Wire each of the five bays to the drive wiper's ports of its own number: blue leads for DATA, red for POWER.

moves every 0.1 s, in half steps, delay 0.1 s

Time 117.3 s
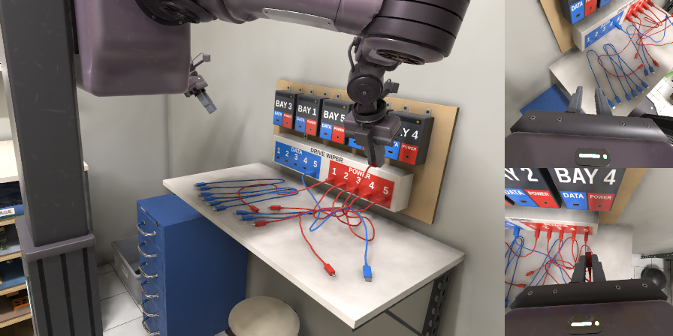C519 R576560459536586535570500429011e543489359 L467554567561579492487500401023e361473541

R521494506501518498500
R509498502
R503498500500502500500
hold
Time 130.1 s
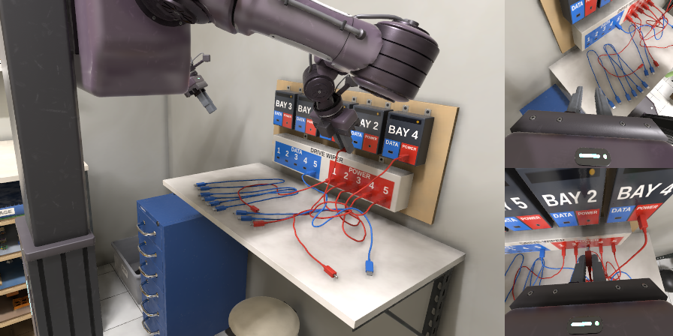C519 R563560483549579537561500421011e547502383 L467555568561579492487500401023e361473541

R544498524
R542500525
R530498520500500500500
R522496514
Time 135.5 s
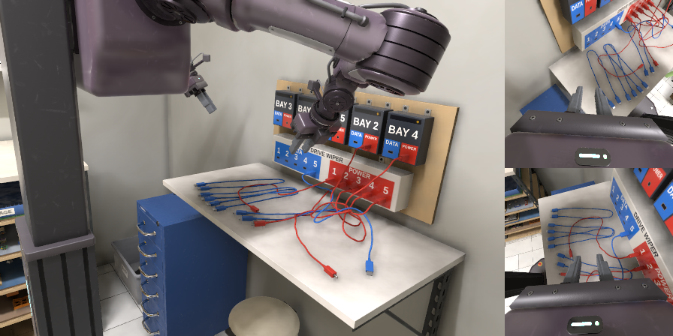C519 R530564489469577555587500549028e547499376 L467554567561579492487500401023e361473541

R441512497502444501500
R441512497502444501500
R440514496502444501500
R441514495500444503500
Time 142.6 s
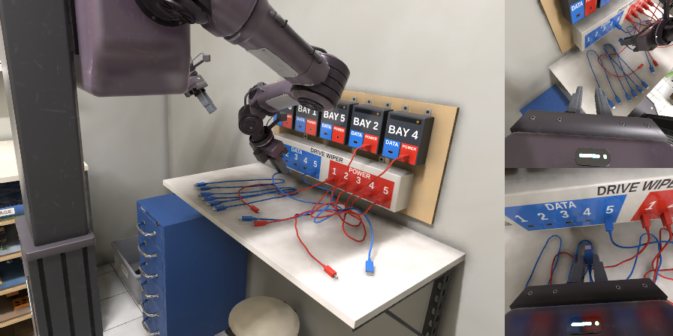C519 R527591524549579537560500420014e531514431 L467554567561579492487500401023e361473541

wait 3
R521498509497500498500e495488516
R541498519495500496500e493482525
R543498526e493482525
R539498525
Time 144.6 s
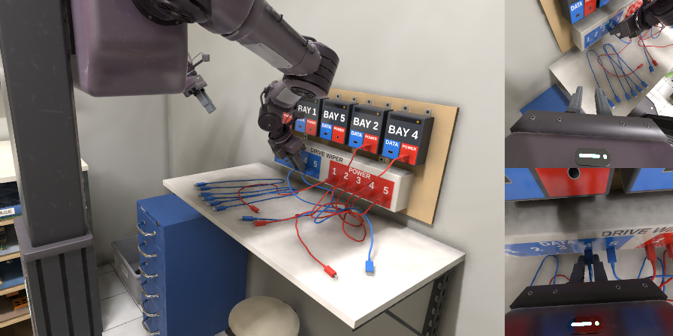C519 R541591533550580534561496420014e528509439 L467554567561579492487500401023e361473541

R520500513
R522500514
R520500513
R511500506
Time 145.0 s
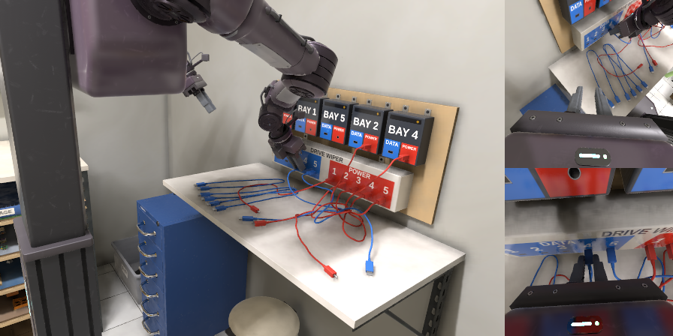C519 R541591533549580534561496421015e528509439 L466554567561579492487500401023e361473541

R503498500
R498498496
R496498495
hold
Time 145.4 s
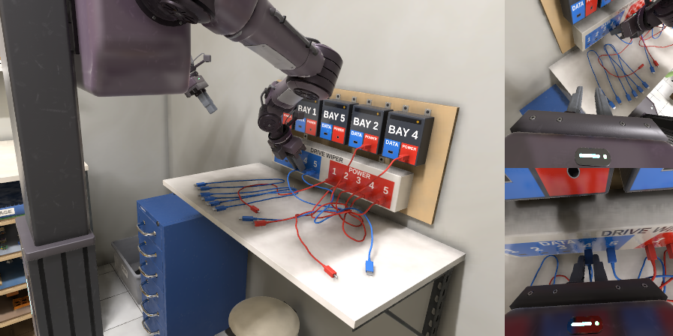C519 R541591533550579535560497420014e529510438 L467555568561579492486500401023e361473541

hold
hold
hold
R496496495500500500512
hold
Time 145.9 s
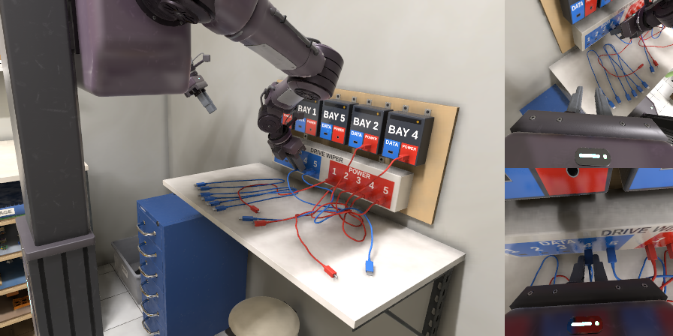C519 R541591533550579535561497420014e530510437 L467555568561579492487500401023e361473541

hold
hold
hold
hold
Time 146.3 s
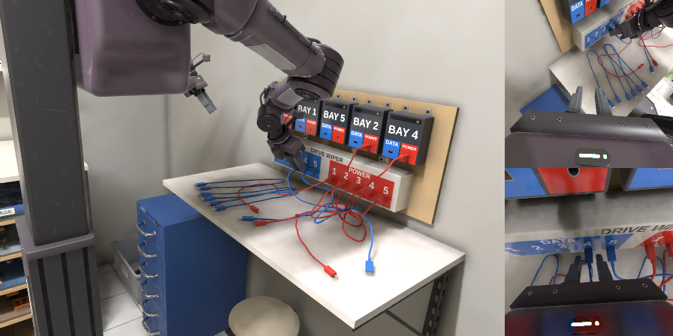C519 R540591533550579535561497421026e530510437 L467554567561579492487500401023e360473541

hold
hold
hold
hold
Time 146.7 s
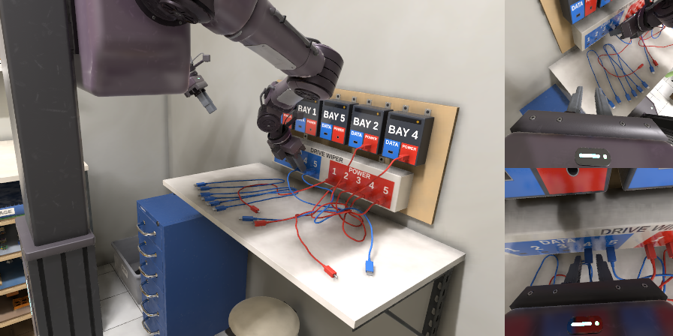C519 R540591533550579535560497420026e530510437 L467555568561579492487500401023e361473541

R493486489e504492501 L500502490500508500500
R489472481500498500500 L501508483500518500500
R493456464500492500500 L501518473500532500500
R499444446500486500500 L504526462500544500500
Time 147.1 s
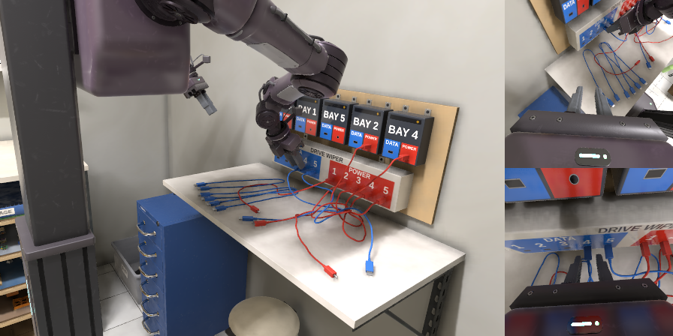C519 R539588531550579536561497421026e531509436 L467556566560579488480500402023e361474542

R513442431500478500500 L505530458500552500500
R526444421502472501500e562454407 L506530456500554500500
R532448413502472501500e556448394 L506530456502554501500
R533450412500472500500e544450387 L504530455502554501500
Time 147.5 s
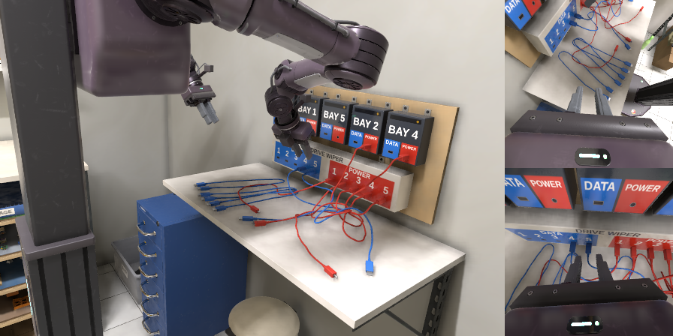C519 R541576518544579543573497431026e544502419 L468562558552579466445500416023e369480547

R531454410499472502500e531450385 L503532457500556500500
R531458410499474502500 L502532458500556500500
R533460409500476500500 L503532457502554501500
R534462407502476501500 L503532457503554500500
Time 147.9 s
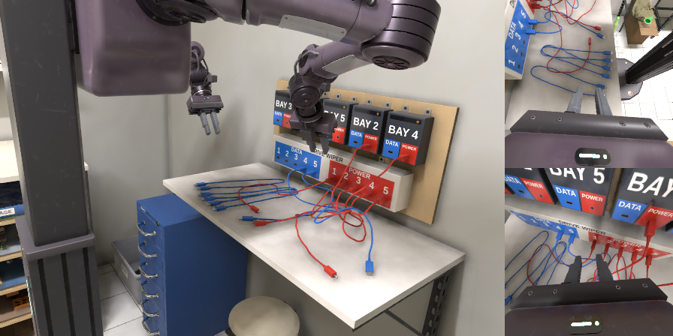C519 R548566498534579551585498448026e551491392 L469570549533579448416500446023e382488553

R535466406502478501500 L504530455501556498500e587518519
R535470403500480500500 L504530455500556500500e593500517
R536474404500480500500 L505530458502554501500e597488515
R536480404500482500500 L505532458502554501500e602484508
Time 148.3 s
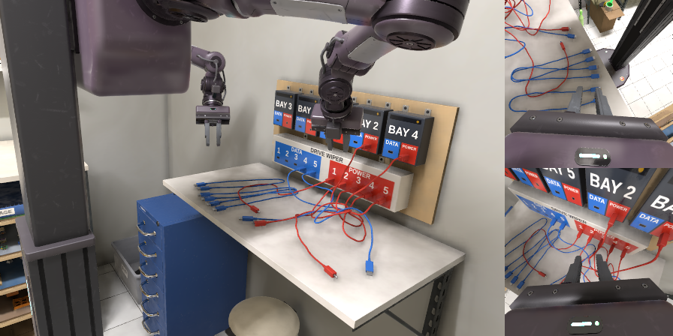C519 R556558478524579557593498463026e546484365 L470577540509579439401500486023e400492557

R536482404502484501500 L503532460503554500500e600480502
R538484403500486503500 L502532458501554498500e603476494
R539488401499488502500 L502532458500556500500e607484482
R538492403500488500500 L502532461502554501500e605498475
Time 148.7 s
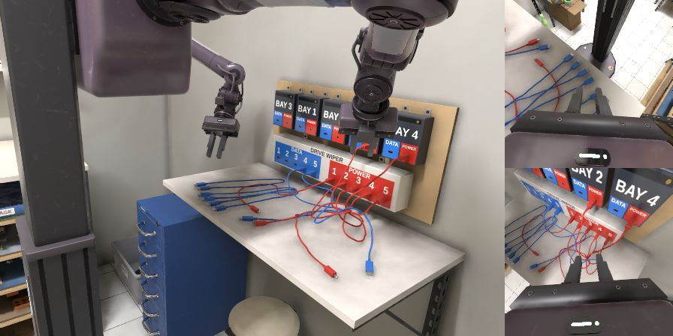C519 R565554454515579560597499476026e534480345 L471585530481579442405500532023e421487558

R538496403500490500500 L502534458502554501500
R539498404500492500500 L500532457501554498500
R535502409499492502500 L500532457501554498500
R532504416499494502500 L501532460500554500500
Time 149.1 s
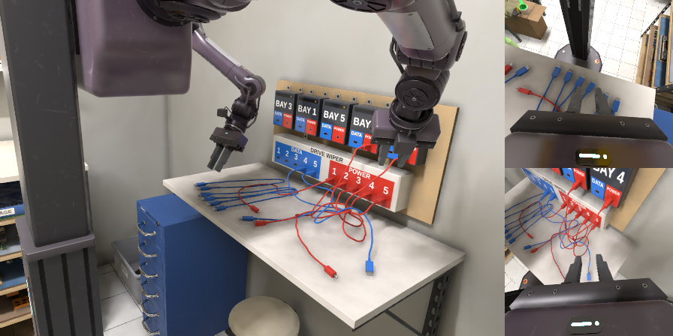C519 R574553432511579561599499484026e522478334 L472592521459580456427500568023e441488551

R525504438500496500500 L501532463500552500500
R516502459 L501528466501548498500
R506500482 L500520474501536498500
L499512484500522500500
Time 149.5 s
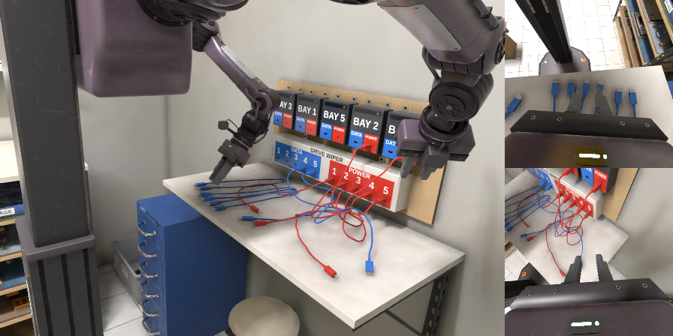C519 R580554420508579561599500486026e517476331 L473599512445580475458500591023e457491541

L496506495500510500500
L497502498498504499500
hold
hold
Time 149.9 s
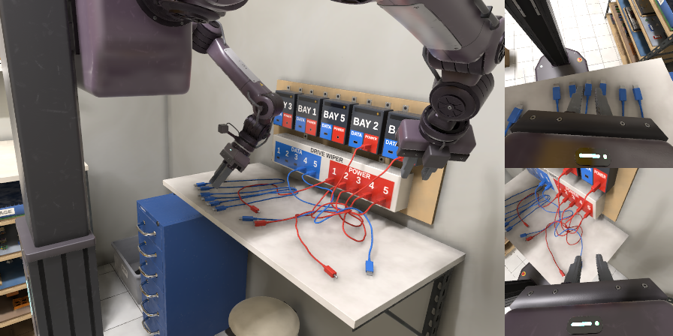C519 R579554420509579561599500486026e517476331 L473600511444580479465500594023e460492537

hold
hold
hold
R495496504 L495498504
hold
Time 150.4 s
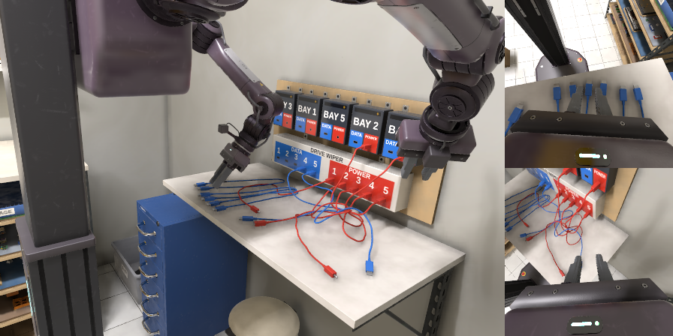C519 R580554420509579561599500486026e517476331 L473600511444580478465500594023e460492537

L496500502
hold
hold
L494508498502500501507
L491520498
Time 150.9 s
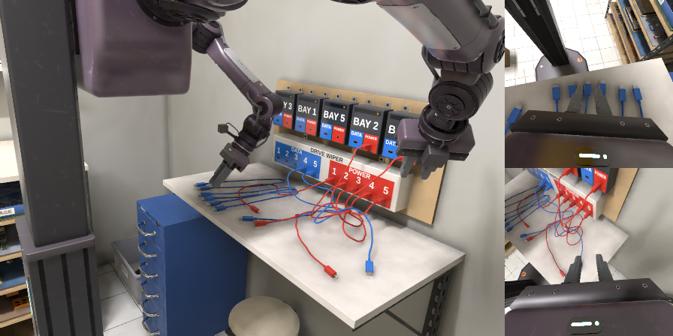C519 R579554420509579561599500486026e517476331 L473600511444580478465500594023e460492537

L490534497499500502500
L488542496499500502500
L489536494499500502500
L492524497
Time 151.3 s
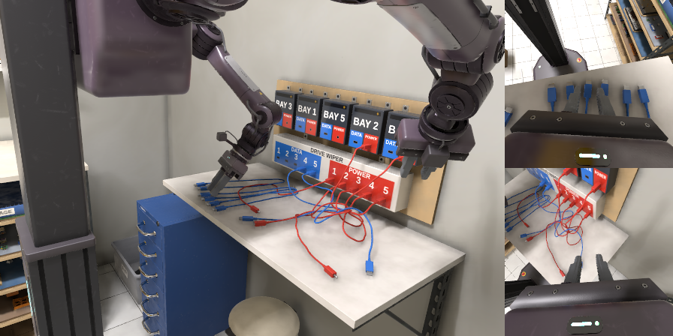C519 R579554420509579561599500486026e517476331 L471607511442579478465500594030e461497534

L494512498
hold
hold
L497502500500500500470
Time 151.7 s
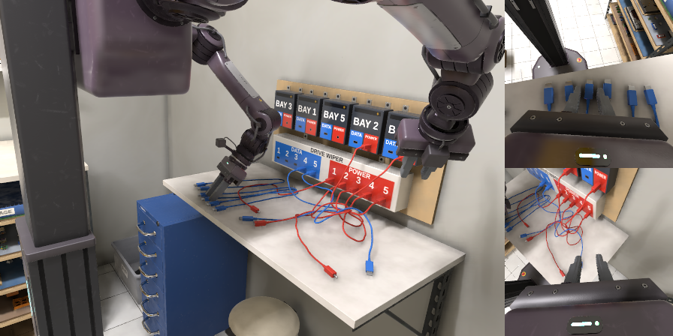C519 R579554420509579561599500486026e517476331 L471611510442578478465500594030e462500533

hold
hold
hold
hold
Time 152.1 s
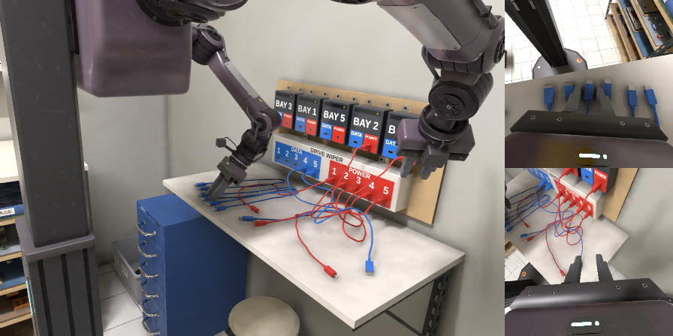C519 R579554420509579561599500486026e517476331 L471611510442578478465500594029e462500532

hold
hold
hold
hold
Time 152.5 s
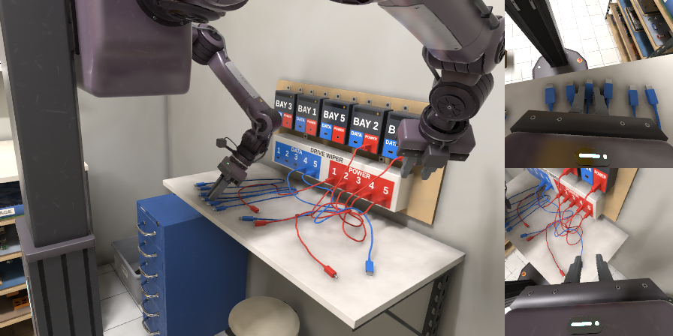C519 R579554420509579561599500486026e517476331 L471611510442578478465500594015e462500532

hold
L490490503502498501500
L481476498502492501500
L462466483500480500500
L442462470498468499500
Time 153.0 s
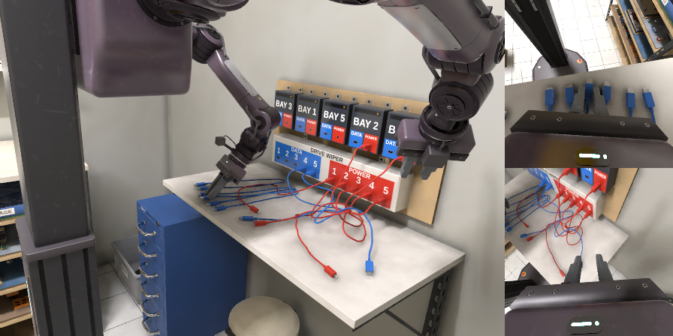C519 R579554420509579561599500486026e517476331 L470608510442578477462499593015e460498535

L423464463498456499500
L415470457498448499500e378486570
L427476461500446500500
L449478471500446500500
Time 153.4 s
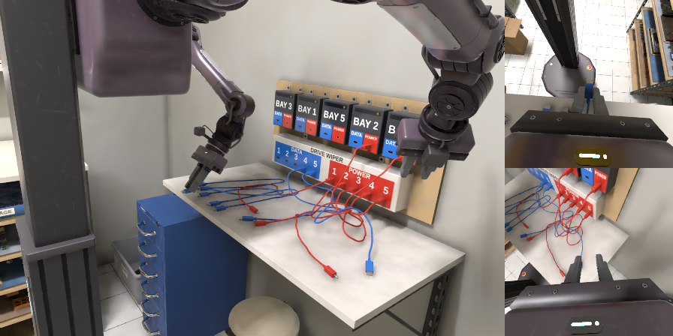C519 R579554420509579561599500486026e517476331 L454601502453579460435500576015e438495551

L485484491497444500500
L518490506497444500500
L538492517499444502500
L547494521500444500500
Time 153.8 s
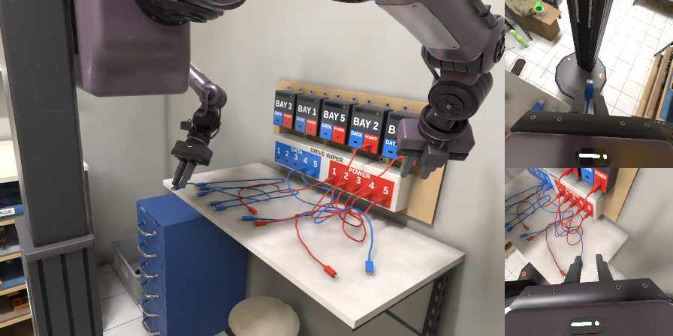C519 R579554420509579561599500486026e518476331 L451598499473578444410500543015e416494557

L550494524501444498500
L547494524498444499500
L547492524498444499500
L548492522500442500500
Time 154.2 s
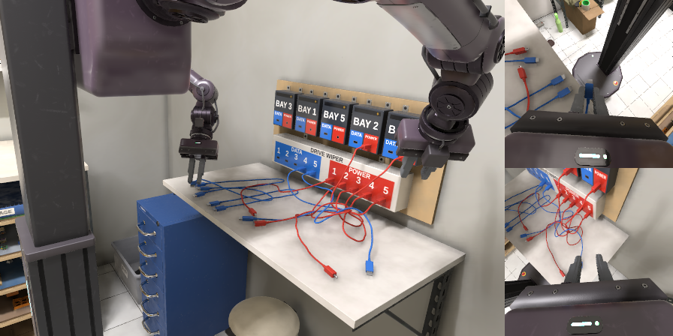C519 R579554420509579561599500486026e518476331 L462596504499578437400500501015e404494557

L550494521500442500500
L550494524501444498500e471498495
L550494524501444498500
L550492524501444498500
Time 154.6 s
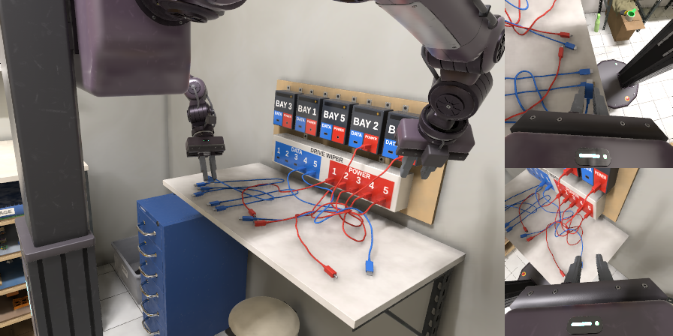C519 R579554420509579561599500486026e518476331 L473595509526578443409500458015e395494556

L548492522498444499500
L548492522498442499500
L548494522501444498500
L550494524501444498500
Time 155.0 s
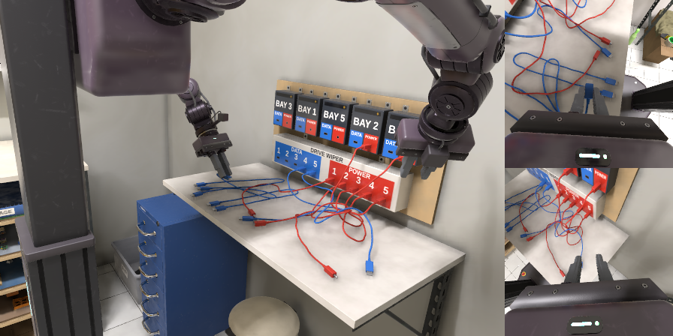C519 R579554420509579561599500486026e518476331 L485593514548578459435499424015e391495555

L550494524500444500500
L548492522500444500500e524516501
L550492521500444500500
L550492521501444498500
